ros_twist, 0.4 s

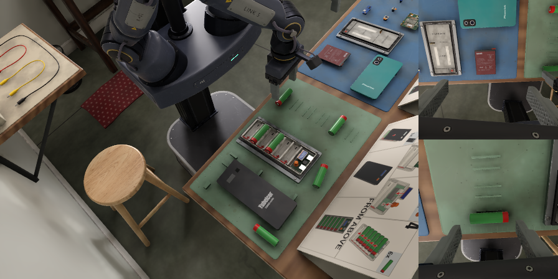R 389 67 57, 0 0 -100, 16 -99 0, 76. L 411 280 235, 0 0 -100, 0 -100 0, 110. Base. Camera 780 -364 742, -51 20 -84, 63 75 -20

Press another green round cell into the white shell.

right_twist: {linear: {x: 0.003, y: -0.002, z: -0.003}, angular: {x: 0.00, y: 0.00, z: 0.00}}
right_gripper: {position: 0.076}
left_twist: {linear: {x: 0.000, y: 0.000, z: 0.000}, angular: {x: 0.00, y: 0.00, z: 0.00}}
left_gripper: {position: 0.110}
cmd_vel: {linear: {x: 0.000, y: 0.000}, angular: {z: 0.000}}
